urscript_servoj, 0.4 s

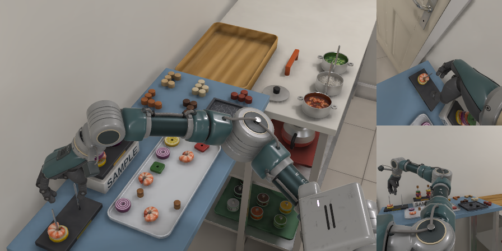R joints 111 18 -86 67 93 -71 17, 653 49 129, 1 0 -100, 82 57 1, 46, tips 15 16 124, 24 77 125, 7 77 125, -10 41 65, -21 38 58. Torso joints 456. Base. Camera 27 513 957, 42 -64 -65, -83 -55 0
servoj([1.9338, 0.3087, -1.4969, 1.1661, 1.6248, -1.2460, 0.3053])
rq_move(133)
set_thumb([0.015, 0.016, 0.124])
set_index([0.024, 0.077, 0.125])
set_middle([0.007, 0.077, 0.125])
set_ring([-0.010, 0.041, 0.065])
set_little([-0.021, 0.038, 0.058])
set_torso([0.456])
set_base([0.000, 0.000, 0.0000])

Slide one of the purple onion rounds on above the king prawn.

servoj([1.8605, 0.4165, -1.4168, 1.2120, 1.7581, -1.2575, -0.0523])
rq_move(132)
set_middle([0.007, 0.078, 0.125])
set_ring([-0.010, 0.040, 0.066])
set_little([-0.021, 0.038, 0.059])
set_base([0.000, 0.000, 0.0002])
